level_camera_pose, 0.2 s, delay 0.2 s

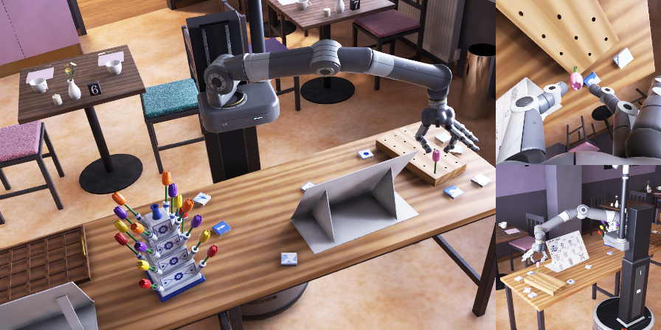R 585 1136 1515, 9 99 -10, 95 -12 -28, 39, tips 0 -32 176, 30 125 157, 0 30 179, -30 125 157. Base. Camera 1296, -6 60 80, 99 10 0
R646784629509599490595488472039t500500500i500500500m500500500r500500500 B500500500

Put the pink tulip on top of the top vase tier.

R646791629509599490595488473022t500509500m500491500r500500501
